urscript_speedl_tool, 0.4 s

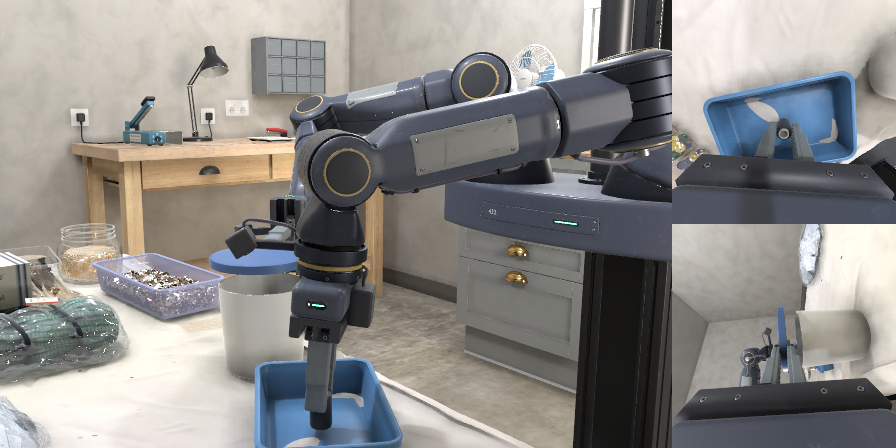R -85 186 876, -17 1 -99, 1 100 1, 9. L -17 277 619, -8 100 1, 17 0 99, 21. Camera 1042, 0 17 99, 100 0 0

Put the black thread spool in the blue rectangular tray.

speedl(in_tool([-0.012, 0.000, 0.010, 0.00, 0.00, 0.00]), a=5) # right
rq_move(254) # right
speedl(in_tool([-0.002, 0.002, 0.005, 0.00, 0.01, 0.00]), a=5) # left
rq_move(177) # left
